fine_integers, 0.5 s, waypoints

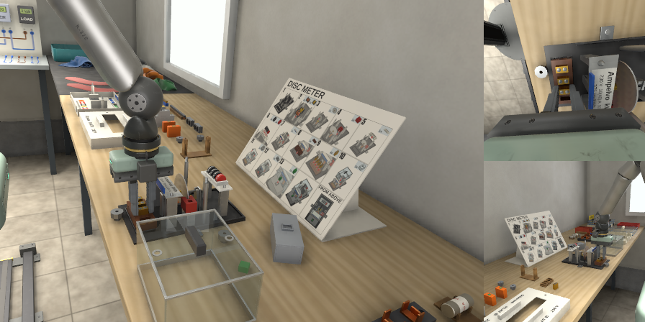R 387 -217 41, 0 0 -100, 100 0 0, 20. Base. Camera 229 -834 414, 49 79 -38, 87 -49 10
38728,-21737,4146,22246,22170,21,1994,0,0,0

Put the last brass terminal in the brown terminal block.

38722,-21737,4828,22240,22169,33,3494,0,-16,0
